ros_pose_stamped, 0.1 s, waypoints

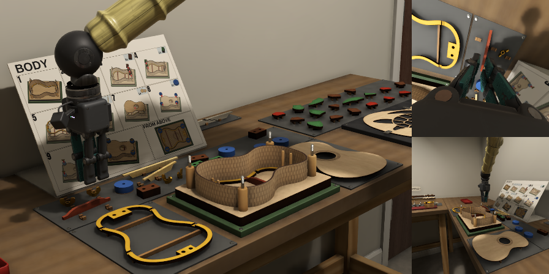R 809 117 964, -1 0 -100, 98 -20 -1, 13. Base. Camera -68 938 1437, 56 -76 -33, -81 -58 -4
pose: {position: {x: 0.8085, y: 0.1165, z: 0.9642}, orientation: {x: -0.776, y: -0.631, z: 0.006, w: 0.004}}
gripper: {position: 0.0130}
base: {forward: 0.0000, left: 0.0000, turn_left: 0.000}

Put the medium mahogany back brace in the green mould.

pose: {position: {x: 0.8209, y: 0.1302, z: 0.9342}, orientation: {x: -0.749, y: -0.663, z: 0.001, w: 0.002}}
base: {forward: -0.0003, left: 0.0000, turn_left: 0.001}
